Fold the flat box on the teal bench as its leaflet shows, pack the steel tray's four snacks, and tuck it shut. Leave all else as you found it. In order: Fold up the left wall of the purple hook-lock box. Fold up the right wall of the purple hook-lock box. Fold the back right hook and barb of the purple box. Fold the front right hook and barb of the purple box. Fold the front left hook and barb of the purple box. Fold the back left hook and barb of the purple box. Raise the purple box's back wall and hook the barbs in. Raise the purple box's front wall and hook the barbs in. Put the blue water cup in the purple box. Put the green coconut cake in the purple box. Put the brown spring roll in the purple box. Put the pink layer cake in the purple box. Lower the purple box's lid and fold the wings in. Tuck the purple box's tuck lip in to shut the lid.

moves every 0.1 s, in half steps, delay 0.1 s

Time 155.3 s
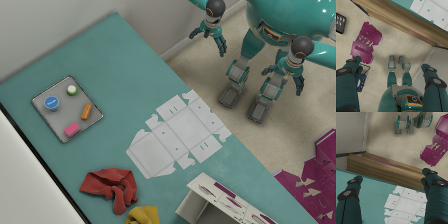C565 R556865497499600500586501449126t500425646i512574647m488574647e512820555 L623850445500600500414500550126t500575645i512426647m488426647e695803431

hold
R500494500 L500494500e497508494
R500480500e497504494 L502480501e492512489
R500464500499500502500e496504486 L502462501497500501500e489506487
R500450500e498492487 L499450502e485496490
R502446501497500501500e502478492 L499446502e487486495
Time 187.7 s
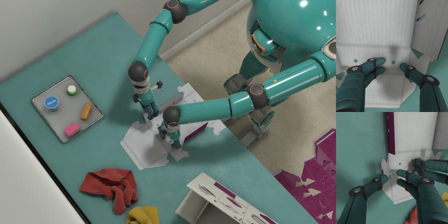C565 R497890431515596478557473422017t500484644i512518647m488518647e522831510 L519901405500600500559500419032t500526646i512477647m488476647e591828418

R496472507t500498501i500497500m500498500 Lm500500501
R482482540495500497500t500501500i500497499m500497499
R477510567490502492500t500506498i500493498m500493498
R479536571489508491500t500499501i500498500m500498500 Lt500499500
R490546556489512491500t500501500i500498500m500498500
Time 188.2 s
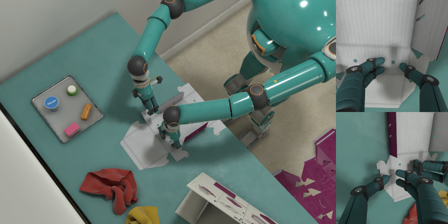C565 R496887437518595475555469423010t500488644i512515646m488515646e518832519 L519901405500600500559500419032t500525646i512476647m488476647e591828418

R498536533494510494500t500496502i500501501m500501501 Li500497501
R499516513t500503499i500497499m500497499
R499504502t500498501i500500501m500501500 Lt500498500
R497504501498500499500m500501501 Lm500500501
Li500498501m500501500
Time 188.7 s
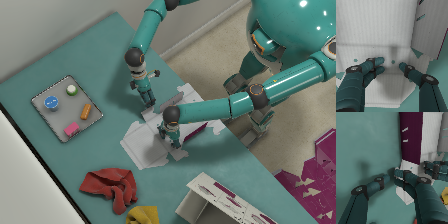C565 R495894445519593469549463421008t500488644i512513646m488512646e516838531 L519901405500600500559500419031t500525646i512476647m488477647e591828418

hold
hold
Li500498501
hold
R500502500
Li500499501
hold
R500502500
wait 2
R504514497
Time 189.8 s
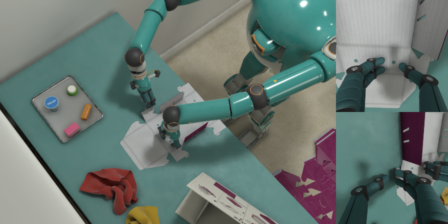C565 R495895445520593468549462422012t500485645i512514647m488514647e516838531 L519901405500600500559500419030t500524646i512476647m488477647e591828418

R506524494 Lm500500499
R511522488
R510512485504500502500 Li500500501
R509508487514500508500 Lt500499499
R505506491526500514500e507472458
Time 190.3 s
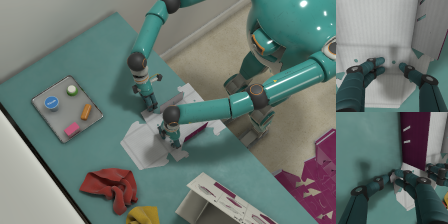C565 R497899443519594470550465421012t500485645i512514647m488514647e517840529 L519901406500600500559500419030t500524646i512476647m488477646e591828418

R503508495531500519500 Lm500500501
R502508496532500520500 Lt500501501
R502512496531500519500 Lt500501501
R502514496527500517500 Li500499500
R504510493517500511500
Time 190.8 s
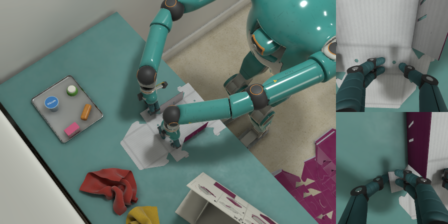C565 R497901443502600496553496415013t500484646i512514647m488514647e519834516 L519901406500600500559500419029t500523646i512477647m488477647e591828418

R508504490m500499499 Lt500501500
R508502490m500501500
R509502487i500501500
R509502487496500495500t500501500m500502501 Lt500501500
R505500491490500492500
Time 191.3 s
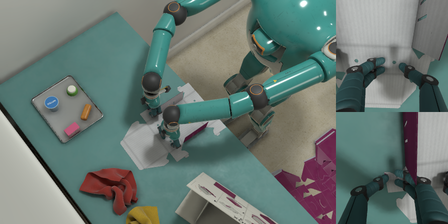C565 R499901440499600501553501415013t500484646i512513647m488513646e522834510 L519901406500600500559500419029t500524645i512477646m488477647e591828418

R502504496487500491500
R501506498484500491500t500504499
R502508496488500493500t500505499 Li500498501
Rt500506499
R502504496494498494500 Lm500499500
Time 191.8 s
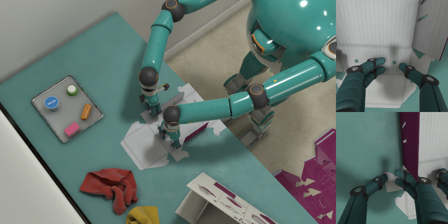C565 R499901440505600492552490415015t500482646i512514647m488514647e520835515 L519901406500600500559500419029t500524645i512478646m488478646e591828418

R497498501489498491500t500507498 Lt500501501
R495494504485500490500
R495490504484500491500
R495482504484500491500t500506498 Li500497501
R491478504483500489500t500502498i500503500m500503500
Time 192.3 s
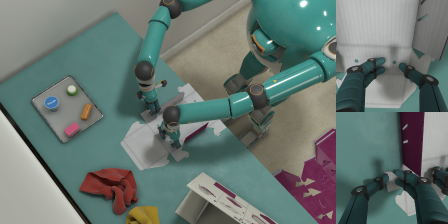C565 R499899441511598482552479417012t500485646i512514647m488514647e518836520 L519901405500600500559500419030t500524646i512478646m488477646e591828418

R471488502483492489500
R454504500485486490500t500497500
R465518497487490491500t500495501
R488524493489496491500
R503518490493500496500t500497501
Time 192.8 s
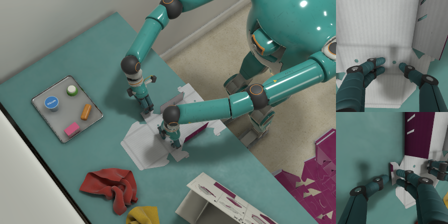C565 R492899441522593470555463425016t500484645i512517647m488517647e518838522 L519901405500600500559500419030t500524646i512477646m488477646e591828418

R510504485
R510488485
R510478485 Li500496501
R511474483504500502500
R516476479507500504500
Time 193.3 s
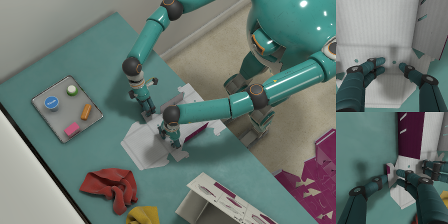C565 R495897437522592469554461425018t500482645i512517647m488517647e519839520 L519901405500600500559500419030t500524646i512477646m488477646e591828418

R523484471510500508500e507476467 Li500496502
R526492464513500509500
R527504463515500510500
R523512471513500509500
R493506508502500501500
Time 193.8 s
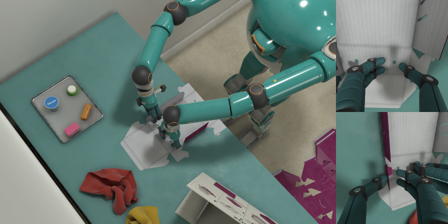C565 R501895429515597479557474422018t500482645i512517647m488517647e522834511 L519901405500600500559500419030t500524646i512478647m488477646e591828419

R463494546490500492500t500499500i500501500m500501500 L500506500
R455474557487500491500 L497488505t500502500
R467458548490500492500 L492470514i500496501
R479468555496500498500 L488466539t500500499i500499499
R491492570504500502500 L489480565t500499500i500502499e493474508
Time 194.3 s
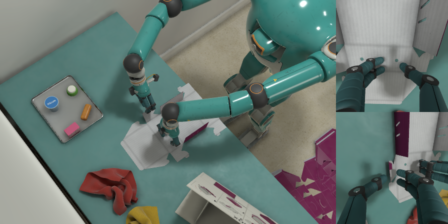C565 R494889440519594473555466424020t500481645i512518647m488518647e518834520 L518897407500600500559500419033t500525646i512474648m488477646e591826418

R509508567505500503500e481498572 L507492566i500503499
R529508550 L532498545
R541508538502498501500 L547500530
R551510540 L558502536
R564512549503500499500 L569500549
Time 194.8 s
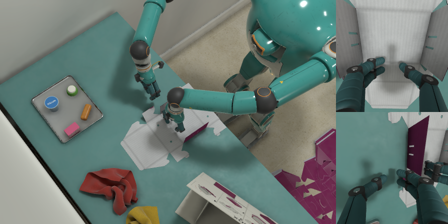C565 R500890454517595475556470423020t500481645i512518647m488518647e514834538 L524895421500600499559500419030t500524646i512477647m488477646e595819411

R574514557504500500500 L579500560
R580516558504500502500 L583502561e532470463
R582516554 L584502560e526472473
R583518548503500499500 L584502560e523478479
R585518533 L580506533e529484472
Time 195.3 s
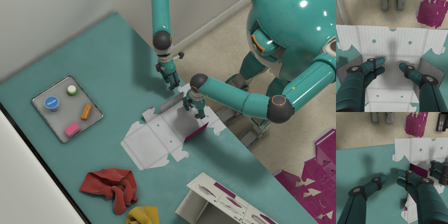C565 R521894468516596477556472422020t500481645i512518647m488518647e514835555 L545895437499600499559500419030t500524646i512477647m488477646e604811399

R586524518 L578516486
R567518507 L560520465
R532508499 L531522476
L507522495
L499518502
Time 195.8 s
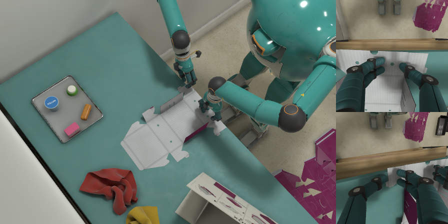C565 R536897471516596477556472422020t500481645i512518647m488518647e514837558 L560899435500600500559500419030t500524646i512477647m488477646e613810391

R499500502 L497514501
L500510500
hold
L500512500
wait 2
R504514493 L501512498t500499500
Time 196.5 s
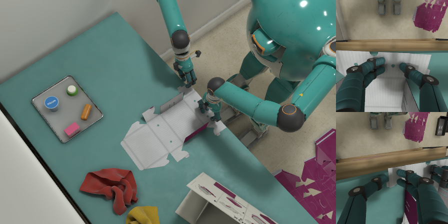C565 R536897472516596477556472422020t500481645i512518647m488518647e515837558 L560901435500600500559500419030t500525646i512477646m488477646e612811391

R507524488e501508485
R508520486
R507506483
R510504485 Lm500500501
R509504487t500498501
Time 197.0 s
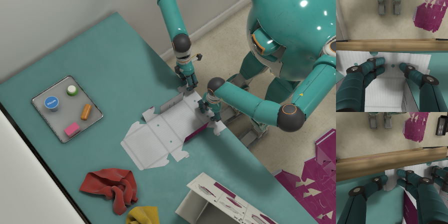C565 R538900469516596477556472422018t500482645i512518647m488518647e515839555 L560901435500600500559500419030t500525645i512477646m488477646e612811391

R508502490
R504502493 Lt500498500i500499501
R503498495
R503490495
R506482494t500503500
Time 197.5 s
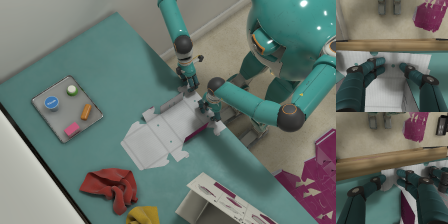C565 R539900468516596478556473422023t500478646i512518647m488518647e514839553 L560901435500600500559500419030t500525645i512477646m488477647e612811391

R507476492t500505499
R509474489t500506499 Lm500499501
R511474483t500508498 Lt500497500
R515478481 Li500498501
R518482476t500510498
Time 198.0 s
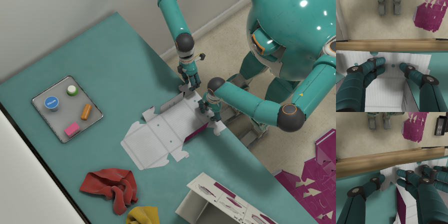C565 R540894466516596478556473422025t500476647i512518647m488518647e514837551 L560901435500600500558500419030t500525646i512478647m488478647e612811391

R520486472499498497500t500511497
R520490472
R510484485
R495478504t500501500i500499500m500499500 Li500497501m500497500
R466484525493500496500t500501500i500495499m500496499
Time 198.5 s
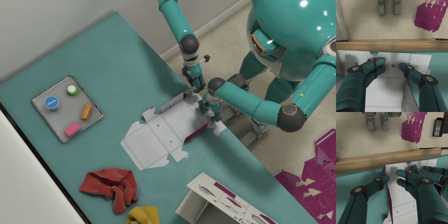C565 R544889461516596479557473422015t500486644i512518647m488518647e514836545 L560901435500600500559500419029t500524646i512478647m488478647e612811391

R440508538489498494500t500505499i500492498m500492498
R436536533489494491500t500499501i500497500m500497500
R445546520490488492500t500502499i500497499m500497499 Li500497501m500499501
R467534509494490494500t500496502i500502501m500501501 Lt500499499
R485516503496496498500t500497501
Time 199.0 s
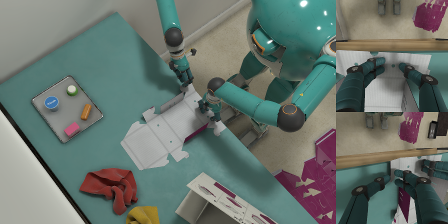C565 R532893469523593472559464427008t500488644i512513646m488513646e514836559 L560901435500600500559500419029t500523646i512478646m488476646e612811391

R495506502
hold
R498502499
Lt500501501i500495502
hold
hold
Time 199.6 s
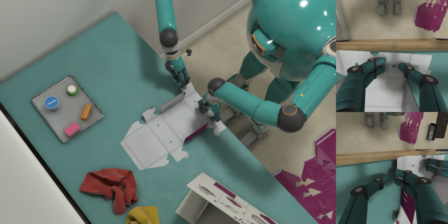C565 R530895469524593471560463429012t500485645i512514647m488514647e515837560 L560901435499600500558501419028t500523645i512478646m488477646e612811391

R502514496 Lt500502501i500494502
R507524492500502500500
R509522487
R510512485502500501500 Lt500503501i500493502m500498501
R509508489511500509500
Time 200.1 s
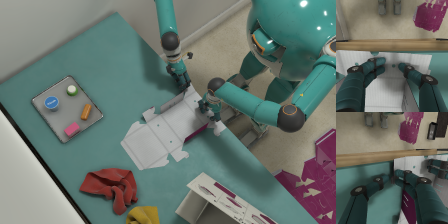C565 R532899467524593471559463429012t500485645i512514647m488514647e515840559 L560901435500600500559500419028t500522645i512478646m488477646e612811391

R504506493522500519500
R503506495529500523500 Lt500504501
R502508496530500524500 Li500492502
R501512498528500524500 Lm500497501
R502512496524500522500t500501500
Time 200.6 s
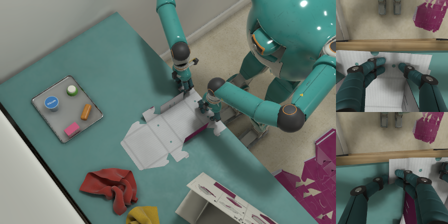C565 R532900466507599492564490424013t500484645i512514647m488514647e514838546 L560901435500600500559500419028t500523645i512478646m488477646e612811391

R504508493516500513500 Lt500505501i500492502
R506504489t500501500
R509504489m500502500e501496485 Li500492502
R509504487t500501500 Li500491502
R509502489496500495500m500503501 Lt500504501
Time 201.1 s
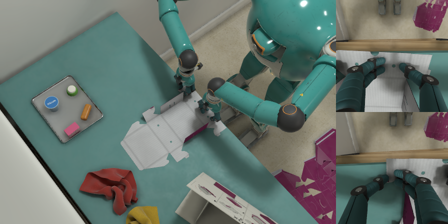C565 R533901465498600502564502423011t500485646i512512646m488513646e515837536 L560901435500600500559500419029t500524645i512478646m488477646e612811391

R504502493490500492500i500503501m500501501
R502504496486500488500 L500512500
R502506496484500487500t500504499
R502508496t500505499
R502510496494500494500 Li500491502
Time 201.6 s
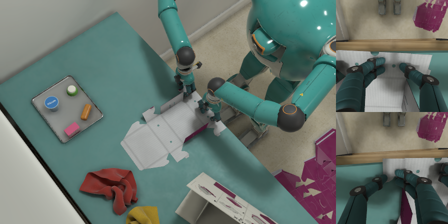C565 R534901464505600493563492423016t500482646i512514647m488515647e514838540 L560901435500600500559500419030t500525645i512477646m488478646e612811391

R502504496493500492500t500506499
R498498499490498490500t500507498
R496496503488498489500t500508498 Lm500496501
R495490504485500490500 Lt500503502m500496502
R495482504483500489500
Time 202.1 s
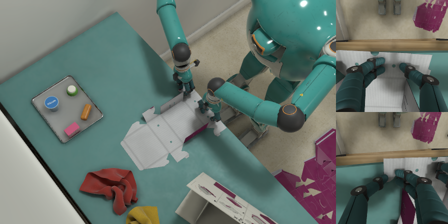C565 R533900465511599487563483424014t500484646i512514647m488514647e514838544 L560901435500600500559500419030t500524645i512477646m488478646e612811391

R498476504484500487500t500502498i500503500m500503500 L501508498
R509474500492502493500t500500498i500504500m500504500 L502492496
R521476495502506501500i500502500m500502500 L507474492t500502501i500496502m500497501
R526474494507510504500t500491501i500507500m500507500 L514472483504502505500t500498499i500502500m500500499
R529478493509510505500t500491501i500506500 L523486474510500508500t500496499i500507499m500504499
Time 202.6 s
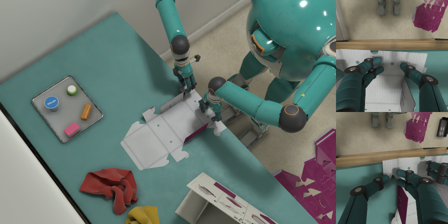C565 R536894465515597481559476423015t500485644i512517647m488517647e514837550 L560897434499600500558501419037t500526647i512470649m488475648e613810390

R531490481513506509500t500492501 L530498471514500508500t500494498i500506498m500506498
R533500465518500512500 L528496470513500509500t500491497i500507497m500508498e558496466
R531506456520500513500 L528496470513500509500t500497499i500504499m500502499
R530510457518500512500 L527496472513500509500t500495499i500506499m500504499
R526526466513500509500 L527496472514500508500t500502501i500499501m500499501
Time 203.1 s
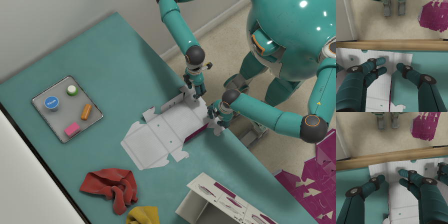C565 R544892457505600494558493419030t500476645i512523647m488523647e515835533 L567895426491599512558515420021t500518644i512479646m488481646e628808381

R518544476510500508500 L527498472514500508500t500497499i500502499m500503499
R509542487 L525506475511500509500t500502501i500502501m500500501
R505530496 L521512478510500508500t500497499i500503499m500502499
R500522500 L512510486t500491497i500507498m500506498
R500516500 Lt500502501i500500501m500499501
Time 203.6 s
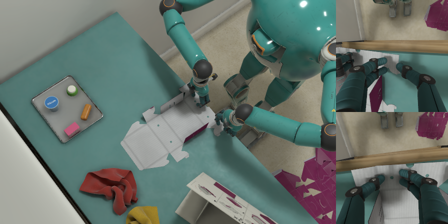C565 R547901453500600500558500419030t500476645i512523647m488523647e518839521 L574896419484596522556527422017t500516644i512482646m488483646e644810375

R500512500 Li500499501
R499514502
R499514502
R499516502
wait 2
L497516501
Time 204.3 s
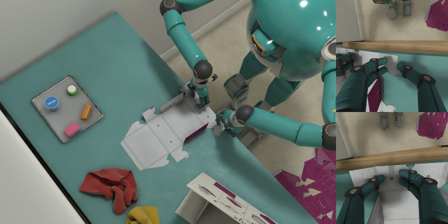C565 R547901453500600500558500419031t500476645i512523647m488523647e519840521 L574896419484596522556527422020t500519645i512482646m488482647e645811375

Rt500501501 L494528503
L492522507
L490506510
Rm500499500 L488504514
L489504512e484496505
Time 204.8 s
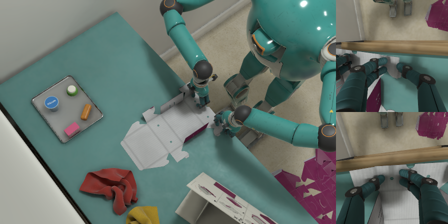C565 R547901453499600500558500419030t500476645i512523647m488523647e519840521 L573900421484596522556527422019t500518645i512482646m488482647e642813375

L491502509
L494500506
Rt500501501i500499500 L495496504t500497500
L495490504
L494482506t500495499
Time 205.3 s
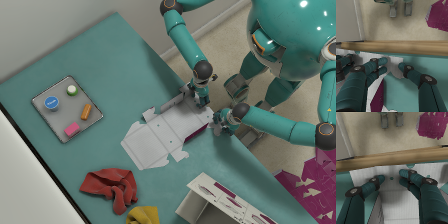C565 R547901453499600500558500419030t500476645i512523647m488523647e519840521 L572899422485596521556526422024t500523646i512482646m488482647e640812376

L492476507t500493498
L490474510t500492498
Ri500501500 L487474516t500491498
Rt500500501 L484476521t500490497
L480482523t500489497
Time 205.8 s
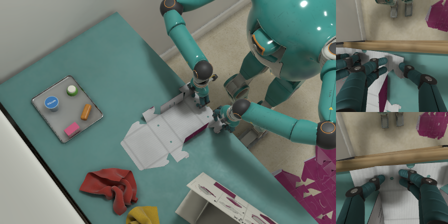C565 R547901453499600500558501419030t500476646i512522646m488523647e519840521 L571893424485596521557526422025t500524647i512482646m488482647e640809376

L478488527t500489497
L478492527t500489497
L490486515
L501476494504500502500t500501501i500502500m500503500
L513484459506500506500t500500501i500503500m500504499
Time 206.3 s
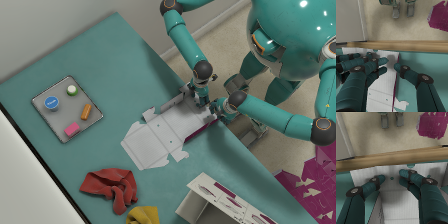C565 R547901453499600500558501419029t500477646i512523647m488523647e519840521 L567888429485596522556527422013t500512643i512482646m488482647e635807378

L519508433509502505500t500496499i500506498m500508497e563508480
Rt500499501 L514536428512508507500t500502501i500502500m500502500e552522485
L505548441511512509500t500499500i500502499m500503499
Rt500499501 L501536464506508506500t500504502i500499501m500498501
L499518486504504502500
